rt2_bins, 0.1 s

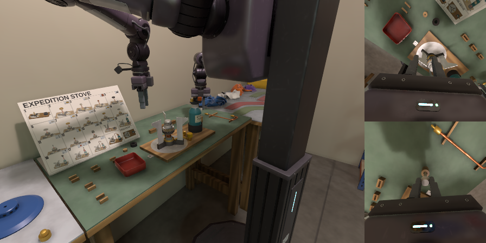R 475 -197 93, 0 0 -100, -69 -73 0, 20. L 374 222 222, 0 0 -100, 72 -69 0, 33. Base. Camera -323 558 434, 74 -57 -36, -62 -79 -4

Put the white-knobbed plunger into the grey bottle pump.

0 128 128 136 128 128 128 255 128 128 128 128 128 128 179 128 128 128
